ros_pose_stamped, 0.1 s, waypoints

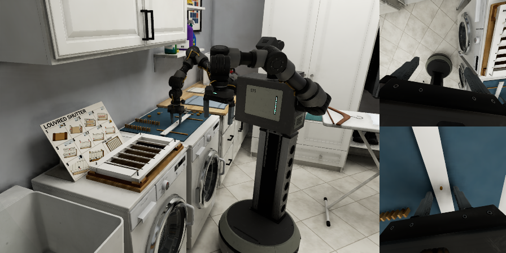R 208 -614 36, 0 0 -100, -37 93 0, 51. L 605 59 335, 0 0 -100, 0 -100 0, 110. Base. Camera 1409 672 692, -67 -64 -37, -69 72 0
right_pose: {position: {x: 0.2082, y: -0.6137, z: 0.0360}, orientation: {x: -0.186, y: 0.983, z: 0.002, w: 0.002}}
right_gripper: {position: 0.0509}
left_pose: {position: {x: 0.6053, y: 0.0590, z: 0.3352}, orientation: {x: -1.000, y: 0.000, z: 0.000, w: 0.000}}
left_gripper: {position: 0.1100}
base: {forward: 0.0000, left: 0.0000, turn_left: 0.000}

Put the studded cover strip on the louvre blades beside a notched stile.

right_pose: {position: {x: 0.2069, y: -0.6140, z: 0.0307}, orientation: {x: -0.190, y: 0.982, z: 0.000, w: 0.000}}
left_pose: {position: {x: 0.6055, y: 0.0594, z: 0.3351}, orientation: {x: -1.000, y: 0.000, z: 0.000, w: 0.000}}
base: {forward: -0.0002, left: 0.0000, turn_left: 0.001}
